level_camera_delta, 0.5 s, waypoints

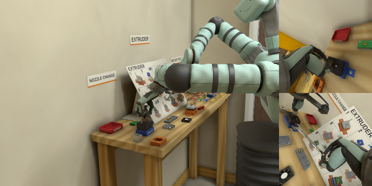R 144 282 1196, 1 100 0, -98 1 19, 0, tips 15 29 91, 15 49 92, 5 29 64. L 9 333 1010, 0 100 -1, 90 0 44, 0, tips 18 -31 91, 17 -47 92, 6 -37 52. Base. Camera 404, -1 22 98, 100 4 0

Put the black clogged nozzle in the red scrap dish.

R500500500500500500500t504526479i506476478m500500500 L500479500500531501500t501491495i501510494m500500500 B500500500
